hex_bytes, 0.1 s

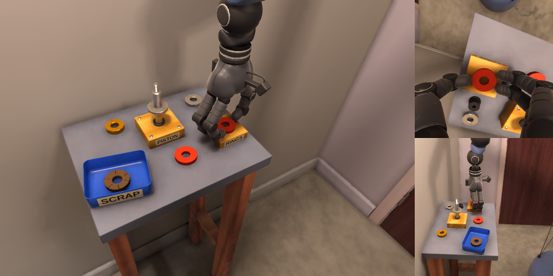R 67 451 501, 1 100 0, -69 0 -72, 47, tips 0 -35 159, 15 34 160, -15 34 160. Camera 476, 4 70 71, 100 -5 0

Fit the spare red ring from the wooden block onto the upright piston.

800800800800800800BF98008008008007F3800800800800
